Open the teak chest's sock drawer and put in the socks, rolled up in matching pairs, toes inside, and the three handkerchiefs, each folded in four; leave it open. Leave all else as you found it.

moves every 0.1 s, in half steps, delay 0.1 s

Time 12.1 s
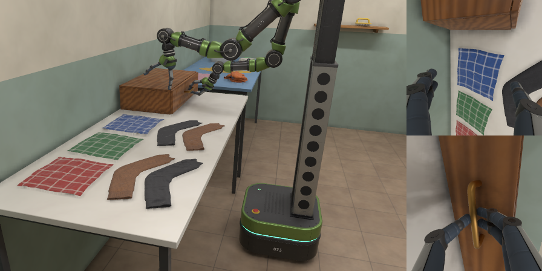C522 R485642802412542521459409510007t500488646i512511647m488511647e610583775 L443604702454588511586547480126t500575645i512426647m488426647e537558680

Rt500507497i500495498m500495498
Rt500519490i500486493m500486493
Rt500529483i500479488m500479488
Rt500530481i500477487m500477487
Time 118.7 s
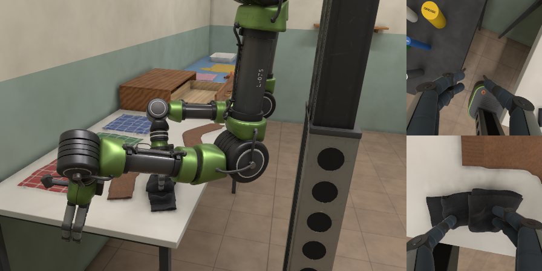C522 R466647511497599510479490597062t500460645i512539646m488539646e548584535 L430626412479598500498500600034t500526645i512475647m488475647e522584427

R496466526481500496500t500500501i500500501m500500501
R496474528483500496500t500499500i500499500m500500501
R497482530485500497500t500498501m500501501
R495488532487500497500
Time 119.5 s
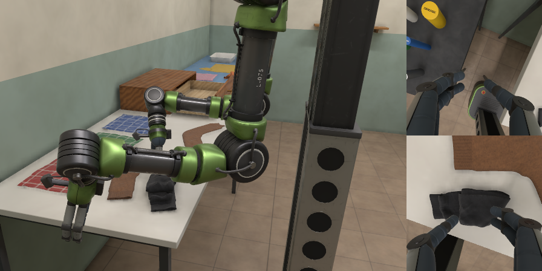C522 R463640520501600492479508597057t500463646i512536647m488537647e545584536 L430626412479598500498500600034t500526645i512475647m488475647e522584427

hold
hold
hold
hold
R504506491505500503500t500503500i500498500m500498499
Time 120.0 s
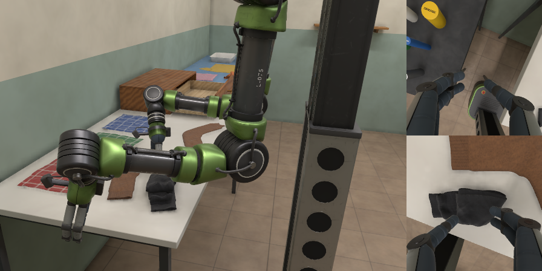C522 R463639522502599489479511597056t500463646i512535646m488537647e544584536 L430626412479598500498500600034t500526645i512475647m488475647e522584427

R506512482509500504500t500510498i500493499m500492498
R510518475513500503500t500502500i500499500m500498500
R512520472515500503500t500511498i500491499m500491499
R510520473515500503500t500500501i500498501m500498501
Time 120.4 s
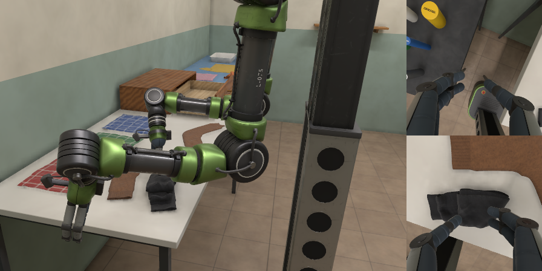C522 R464642519501600495479506598046t500469645i512532646m488532646e545584536 L430626412479598500498500600034t500526645i512475647m488475647e522584427

R510520473515500505500t500506499i500495499m500495499
R510520473514500505500t500514497i500489498m500488498
R510520473514500505500t500503500i500498500m500498500
R510520473515500505500t500510498i500491499m500491499
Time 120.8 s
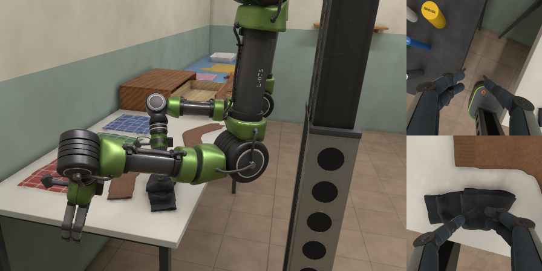C522 R465645515499600503479496598028t500479643i512524645m488524645e548584536 L430626412479598500498500600034t500526645i512475647m488475647e522584427

R510520473515500503500t500493502i500503501m500503501
R507526480515500503500i500502501m500502501
R505532488513500503500t500493502
R502538493513500503500
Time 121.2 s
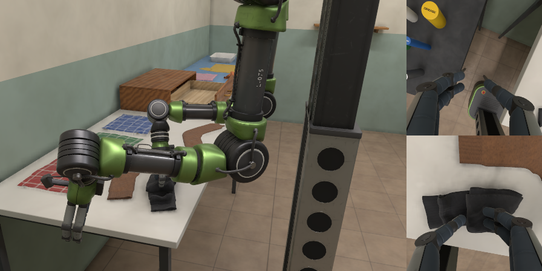C522 R466649511497599512479487597032t500475645i512524646m488524646e549584535 L430626412479598500498500600034t500526645i512475647m488475647e522584427

R503538495511500503500
R502528500509500504500t500507498i500495499m500495499
R502516501507500502500t500503500i500497500m500497500
R501504506t500505499i500496499m500496499
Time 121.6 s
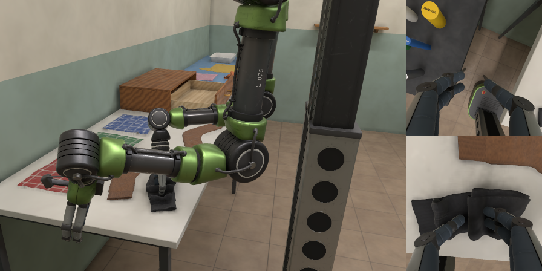C522 R466655511496598519479481596030t500476645i512523646m488523646e548584535 L430626412479598500498500600034t500526645i512475647m488475647e522584427

R501500506504500501500t500513496i500490497m500490497
R499500506t500501500i500499500m500499500
R499500506t500509497i500493498m500493498
R499500506t500516493i500486496m500486496
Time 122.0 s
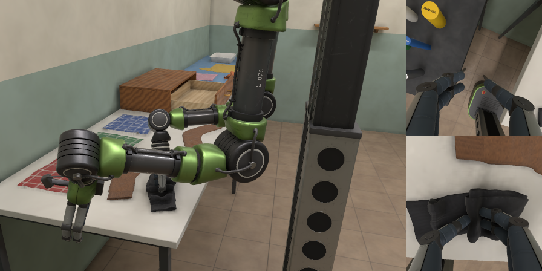C522 R466655511495598521479478595017t500484643i512518645m488518645e548584535 L430626412479598500498500600034t500526645i512475647m488475647e522584427

R501500506t500526486i500478491m500478491
R501498506t500522488i500481492m500481492
R501498506t500518490i500483493m500483493
R501498506
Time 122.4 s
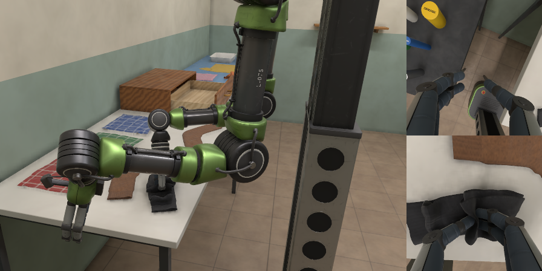C522 R466655512495598521479478595001t500492640i512510643m488511643e548584535 L430626412479598500498500600034t500526645i512475647m488475647e522584427

R501498506
R501498506494500499500t500519490m500483493
R501496506487500497500i500483493
R499496506483500496500
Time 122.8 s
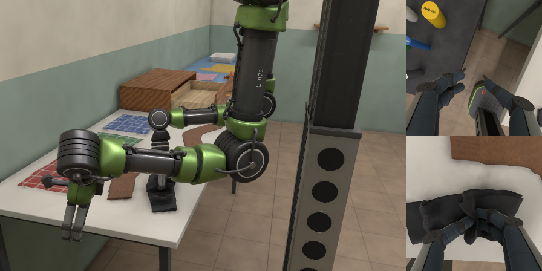C522 R466655513495598520479480596001t500492640i512510643m488510644e548584535 L430626412479598500498500600034t500526645i512475647m488475647e522584427

R499494506481500496500t500520489i500483492m500482492
R499496506481500496500t500521489i500483492
R501496506481500496500
Rt500521488i500482491
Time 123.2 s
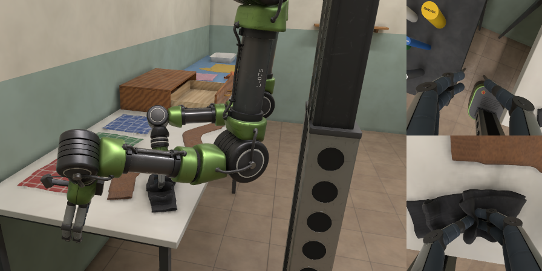C522 R465655514498600509479491597001t500492641i512509644m488510644e548584535 L430626412479598500498500600034t500526645i512475647m488475647e522584427

Rm500481491
hold
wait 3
R503490503496502499500
R504480507489504498500
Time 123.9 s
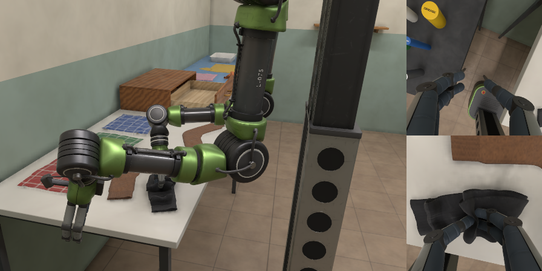C522 R466654514499600505479495598001t500492641i512509644m488510644e547584535 L430626412479598500498500600034t500526645i512475647m488475647e522584427

R505468513483508498500
R507460519476514495500
R508458527472520496500
R510458535472526496500t500522487
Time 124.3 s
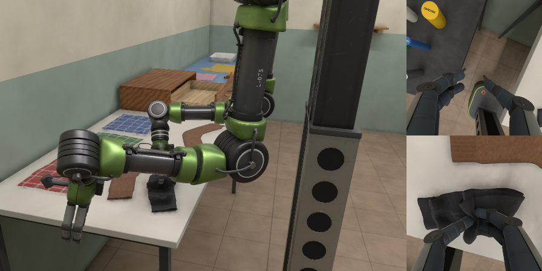C522 R466650516500600497483503598001t500492641i512509644m488509644e549584536 L430626412479598500498500600034t500526645i512475647m488475647e522584427

R514464542475532500500
R516470550480536501500
R519476555482540500500
R520480559484540500500
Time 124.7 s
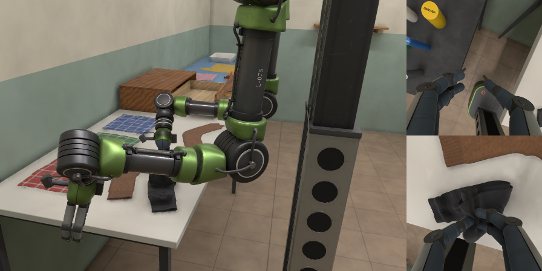C522 R468644522499598482499518598000t500492641i512509644m488509644e553584535 L430626412479598500498500600034t500526645i512475647m488475647e522584427

R520488559484540502500
R520494559484540504500t500521488
R522502558487542505500
R523506560487542505500
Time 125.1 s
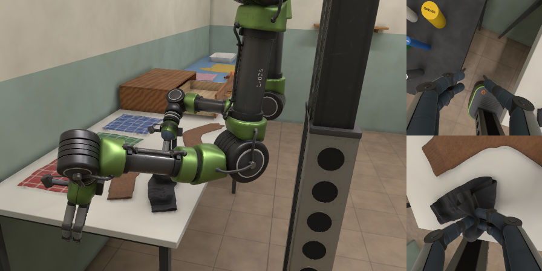C522 R471641531493596473522528593000t500492641i512509644m488509644e559584533 L431626412479598500498500600034t500526645i512475647m488475647e522584427

R522510558487542505500
R522514558487542505500
R522520556487540507500
R521524555489538507500t500521488
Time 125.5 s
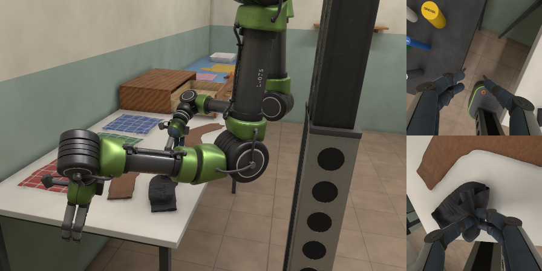C522 R474643541483593468543537583000t500493641i512509644m488509644e563583528 L431626412479598500498500600034t500526645i512475647m488475647e522584427

R520532551491536506500
R519538545491532506500
R517544537493528506500i500482491
R514544532495524505500
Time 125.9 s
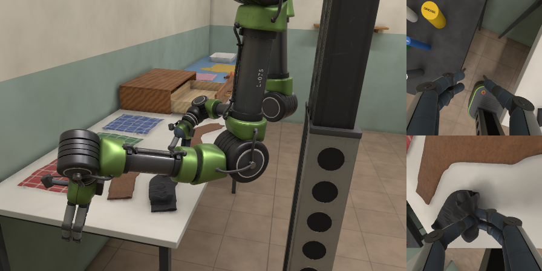C522 R477648550472590467557543570000t500493641i512509644m488509644e563582524 L430626412479598500498500600034t500526645i512475647m488475647e522584427

R510536524497520505500
R509528519499514502500
R507516511
hold
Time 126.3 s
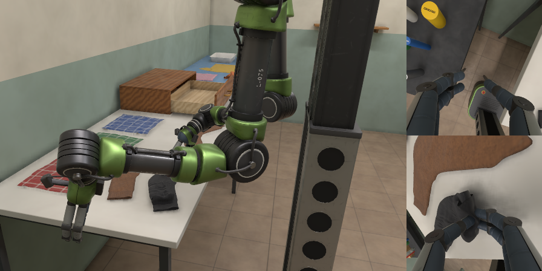C522 R478654554466588468564547561000t500493641i512509644m488509644e562582523 L430626412479598500498500600034t500526645i512475647m488475647e522584427

hold
R502500500
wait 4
R505504503495500505500t500518490i500484493m500483493
R507506504490500511500t500507497i500493497m500493497
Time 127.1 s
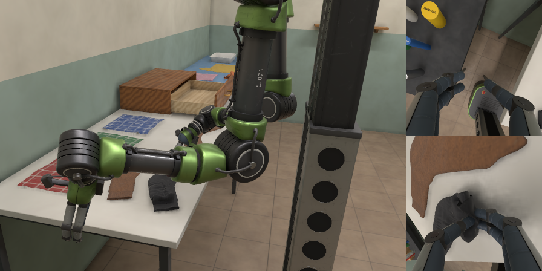C522 R478655555465588468565547560000t500493641i512509644m488509644e562582523 L430626412479598500498500600034t500526645i512475647m488475647e522584427

R508506506495500505500t500494503i500504502m500504501
R507504504501500498500t500488504i500510502m500509502
R505500505510500489500t500486504i500511502m500511502
R505500503511500487500t500488503
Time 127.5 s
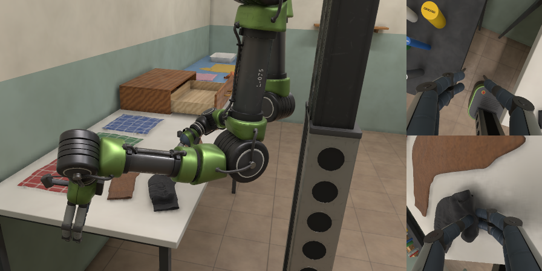C522 R479656556463587466563550559007t500488643i512512645m488512645e561583524 L430626412479598500498500600034t500526645i512475647m488475647e522584427

R505498503513500487500t500493501i500506501
R504500501511500487500t500496500i500504500m500504500
R504500501511500487500i500503500m500503500
R505498503512500489500t500498500i500503500m500504500
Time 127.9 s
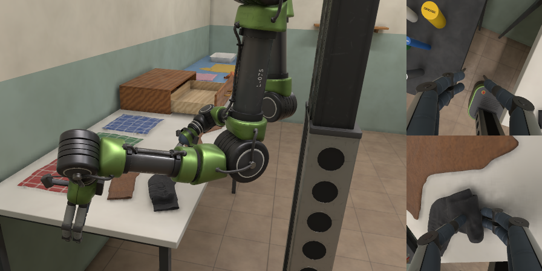C522 R480657556470591472567541562027t500477646i512521647m488521647e563582523 L430626412479598500498500600034t500526645i512475647m488475647e522584427

R504490501512500489500t500498500
R502482501508502492500t500497500i500503500m500503500
R500474500507502494500t500498500
R500472498507500494500
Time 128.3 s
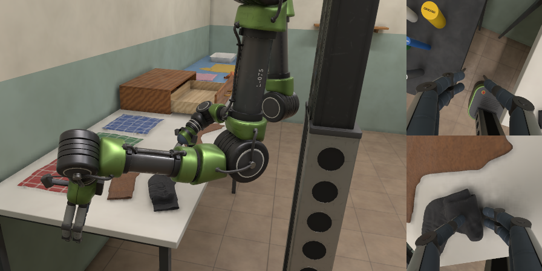C522 R480656557476595478570533564033t500475646i512524647m488525647e564582523 L430626412479598500498500600034t500526645i512475647m488475647e522584427

R496470493506500492500
R491470488508500490500
R486468485510500489500m500499500
R484466485510500489500
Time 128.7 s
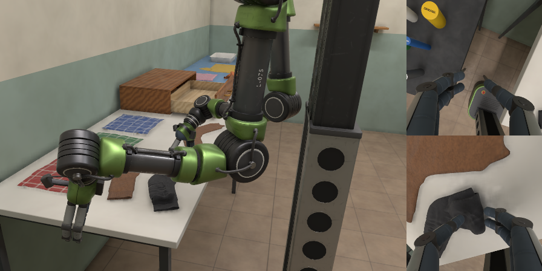C522 R480651556480596482571527565035t500473646i512525647m488526647e566582522 L430626412479598500498500600034t500526645i512475647m488475647e522584427

R484466485510500489500
R484466485510500489500t500501500i500499500
R484466483510500491500
R486468483508500492500
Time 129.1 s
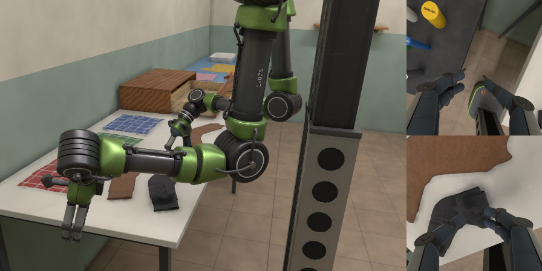C522 R477646554487598488573518566035t500474646i512525647m488525647e568582524 L430626412479598500498500600034t500526645i512475647m488475647e522584427

R491476488507500494500
hold
hold
hold
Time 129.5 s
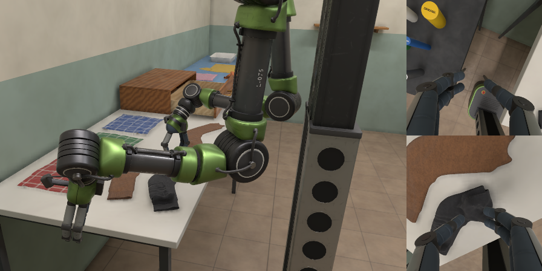C522 R475641551491599492573512567033t500474646i512525647m488525647e568582526 L430626412479598500498500600034t500526645i512475647m488475647e522584427

hold
R498508492503494497500
R496516483506488492500
R492522475510484491500
R492524475512482489500t500502500m500499500
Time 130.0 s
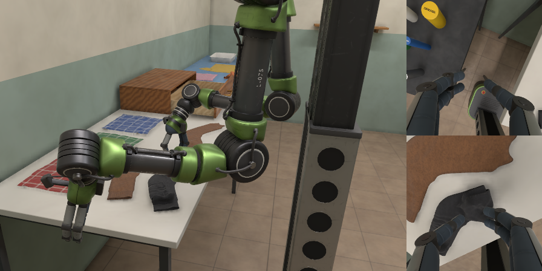C522 R474642550492600494572510569033t500474646i512525647m488525647e568582527 L430626412479598500498500600034t500526645i512475647m488475647e522584427

R492524473512482491500t500501500i500499500
R492524473512482489500
R492524473510482489500
R490524476510484491500i500499500m500499500
